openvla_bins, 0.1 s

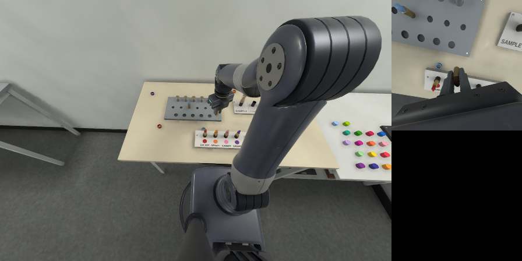R 114 -99 681, -1 50 87, 89 -39 23, 14. Base. Camera 664, 0 -50 -87

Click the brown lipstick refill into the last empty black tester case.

147 137 122 128 119 112 1 128 128 128
